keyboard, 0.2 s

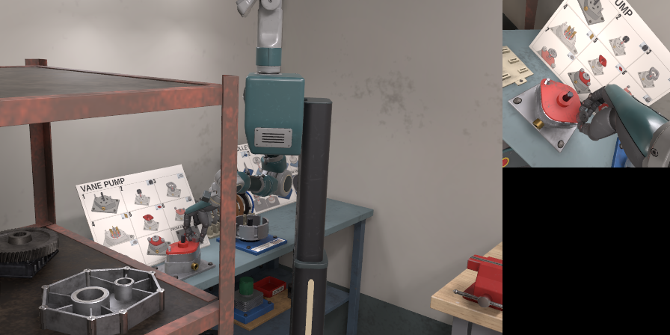R -157 612 1641, -1 100 1, -89 -1 45, 15, tips 14 29 125, 24 61 126, 5 58 125, -10 43 56, -22 41 51. Base. Camera 706, 1 23 97, 100 -3 0

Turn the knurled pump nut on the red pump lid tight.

> f1 w1 i1 q11 x13 thumb -4 -16 4 index 2 11 3 middle 0 6 2
